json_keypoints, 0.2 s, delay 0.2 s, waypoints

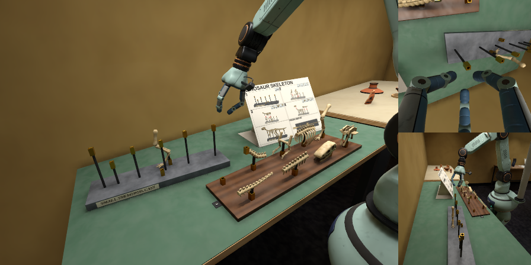R 474 76 219, 23 34 -91, 57 71 41, 33, tips 0 -25 146, 21 13 146, -21 12 146. Base. Camera -64 464 408, 82 -42 -39, -49 -87 -9
{"arm": {"points": [445.6, 35.6, 328.8, 458.7, 57.1, 208.5, 489.0, 95.2, 230.5], "thumb": [0.0, -24.7, 146.3], "index": [21.5, 12.8, 146.3], "middle": [-21.1, 12.3, 146.3]}, "base": [0.0, 0.0, 0.000]}

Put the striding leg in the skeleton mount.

{"arm": {"points": [430.2, -14.2, 332.0, 442.7, 3.0, 210.9, 473.3, 41.8, 231.4], "thumb": [0.0, -24.5, 146.3], "index": [21.5, 12.9, 146.3], "middle": [-21.3, 12.3, 146.2]}, "base": [-0.2, -0.2, 0.000]}
